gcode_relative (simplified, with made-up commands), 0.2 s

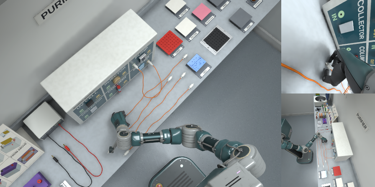R 559 37 1, 3 -50 -86, 100 8 -1, 14, tips 17 27 107, 17 67 108, 6 43 74, -10 40 66, -22 39 60. Base. Camera 292 161 1483, 20 -19 -96, -66 -76 1

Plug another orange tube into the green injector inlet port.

G91 G1 X0.0 Y0.0 Z0.0 A0.0 B0.0 C0.0 S9.0
M100 (thumb) 1.0 5.1 0.0
M100 (index) 1.6 -5.0 0.0
